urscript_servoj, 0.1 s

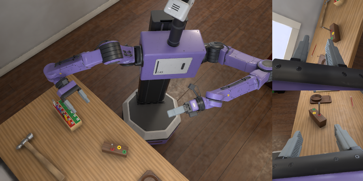R joints 147 12 -78 114 131 -141 79, 336 -497 187, 71 58 -41, 67 -73 14, 76. L joints 117 44 78 117 -28 -18 73, 445 -79 259, 15 -95 -26, -34 20 -92, 40. Torso joints 666. Camera 905 -348 1280, -50 10 -86, 10 99 6
servoj([2.5605, 0.2110, -1.3621, 1.9821, 2.2855, -2.4633, 1.3806]) # right
rq_move(49) # right
servoj([2.0387, 0.7680, 1.3588, 2.0482, -0.4834, -0.3225, 1.2763]) # left
rq_move(145) # left
set_torso([0.666])

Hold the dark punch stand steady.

servoj([2.4484, 0.1403, -1.2699, 1.9058, 2.2805, -2.4069, 1.3760]) # right
servoj([2.1407, 0.5654, 1.2540, 1.9671, -0.7121, -0.2065, 1.1495]) # left
